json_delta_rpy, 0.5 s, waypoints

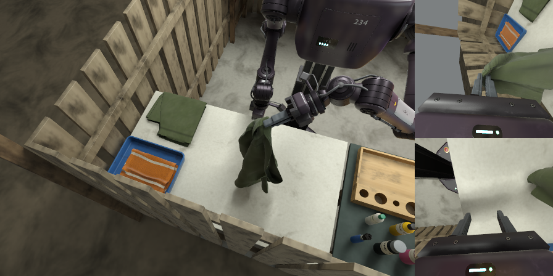R 257 -201 172, 0 0 -100, 100 0 0, 60. L 488 -139 543, 48 -76 -44, -24 37 -90, 7. Base. Camera 885 -120 1211, -39 -24 -89, -35 93 -9

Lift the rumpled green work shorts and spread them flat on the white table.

{"right": {"position": {"x": 0.0, "y": 0.1, "z": 0.0}, "rotation": {"roll": -0.1, "pitch": 0.0, "yaw": -0.4}}, "left": {"position": {"x": -16.9, "y": -41.4, "z": -0.5}, "rotation": {"roll": 1.0, "pitch": 0.7, "yaw": -11.9}}, "base": {"forward": 0.1, "left": 0.3, "turn_left": 0.0}}
